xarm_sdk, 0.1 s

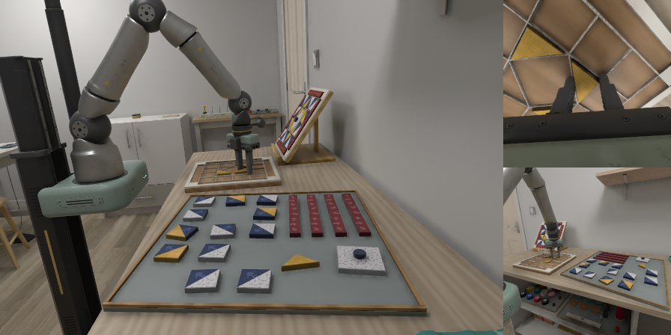R 503 49 34, 0 0 -100, 70 -71 0, 33. Base. Camera 501 -1020 337, 2 96 -27, 100 -4 -7
arm.set_servo_cartesian([503.0, 49.0, 33.7, -179.9, 0.0, 44.4])
arm.set_gripper_position(259)
base.move(0.0, 0.0, 0.0)

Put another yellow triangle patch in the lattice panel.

arm.set_servo_cartesian([503.0, 48.6, 33.0, -179.9, 0.0, 44.0])
arm.set_gripper_position(374)
